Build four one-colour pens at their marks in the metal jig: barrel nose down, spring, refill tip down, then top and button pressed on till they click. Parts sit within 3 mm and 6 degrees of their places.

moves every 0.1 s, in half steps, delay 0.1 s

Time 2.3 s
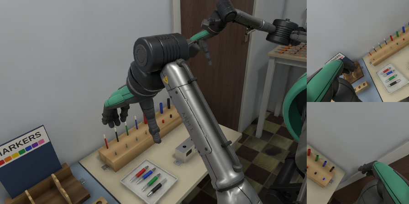C531 R537586466500600500428500569096t515488623i521606624m504606625r487607622l472604602e627570482 L482577350500600500571500430096t515512623i521394624m504394625r487393622l472396602e533585281

hold
B495499499
B482498496
B466497493
B456496490
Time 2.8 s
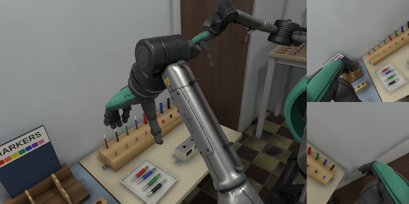C531 R540587465501600499428501570096t515488623i521606624m504606625r487607622l472604602e630570480 L484578349501600499571499429096t515512623i521394624m504394625r487393622l472396602e535585279

B455496490
B464496492
B480498496
hold
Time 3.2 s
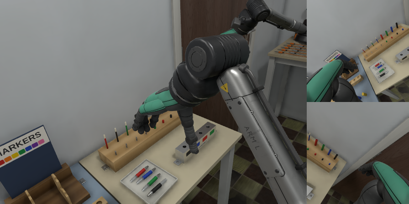C531 R560585453499600500430499572096t515488623i521606624m504606625r487607622l472604602e649570468 L502576339499600500569501428096t515512623i521394624m504394625r487393622l472396602e548585270

hold
L492504506
hold
hold
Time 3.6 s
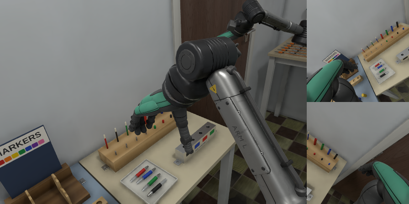C531 R556587456500600499430501572096t515488623i521606624m504606625r487607622l472604602e648570468 L498577342500600499569499428096t515512623i521394624m504394625r487393622l472396602e547585270

hold
hold
R497502503
hold
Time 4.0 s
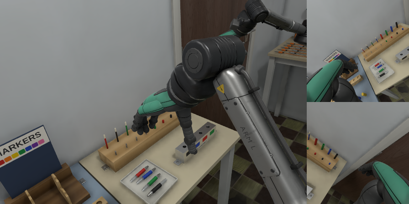C531 R557586455500600500430500572096t515488623i521606624m504606625r487607622l472604602e648570468 L499577341500600500569500428096t515512623i521394624m504394625r487393622l472396602e548585270

hold
R503490497e506480500 L503492497e495504509
R503476499e515446499 L503478497e489506519
R500462500e521424495 L503464499e484498526
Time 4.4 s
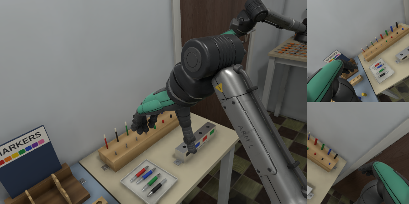C531 R557585455500600500430500572096t515488623i521606624m504606625r487607622l472604602e649569468 L499576340500600500569500428096t515512623i521394624m504394625r487393622l472396602e547585270

R500464500e517426493 L500464500e486492529
R500478500e515446495 L499476502e487500530
Re510472497 Le489512526
R499504502 L499502504
